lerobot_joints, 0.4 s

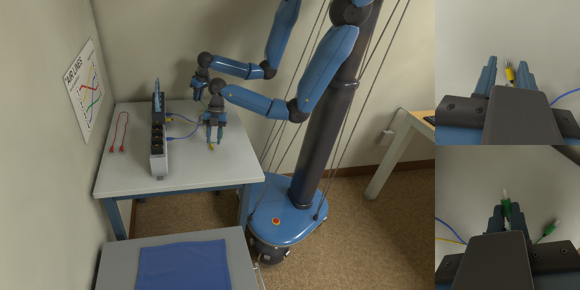R joints -2 3 105 -12 -99 50, 486 -247 76, 16 -19 -97, -77 -64 0, 14. L joints -24 6 99 -16 -106 91, 456 115 66, 8 25 -96, 95 -31 0, 33. Torso joints 726. Base. Camera 612 997 745, -15 -77 -62, -99 17 3
{"right_j1.pos": -1.9, "right_j2.pos": 3.1, "right_j3.pos": 104.7, "right_j4.pos": -11.7, "right_j5.pos": -98.7, "right_j6.pos": 49.5, "right_grip.pos": 15, "left_j1.pos": -23.7, "left_j2.pos": 5.9, "left_j3.pos": 99.4, "left_j4.pos": -15.9, "left_j5.pos": -106.3, "left_j6.pos": 91.2, "left_grip.pos": 35, "t1.pos": 726.2, "forward.pos": 0.0, "left.pos": 0.0, "turn_left.pos": 0.0}

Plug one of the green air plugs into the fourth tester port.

{"right_j1.pos": 3.0, "right_j2.pos": 9.8, "right_j3.pos": 96.3, "right_j4.pos": -5.0, "right_j5.pos": -92.1, "right_j6.pos": 18.8, "right_grip.pos": 0, "left_j1.pos": -27.6, "left_j2.pos": 11.9, "left_j3.pos": 89.4, "left_j4.pos": -13.6, "left_j5.pos": -108.5, "left_j6.pos": 115.9, "left_grip.pos": 35, "t1.pos": 726.2, "forward.pos": -0.2, "left.pos": 0.0, "turn_left.pos": 0.0}
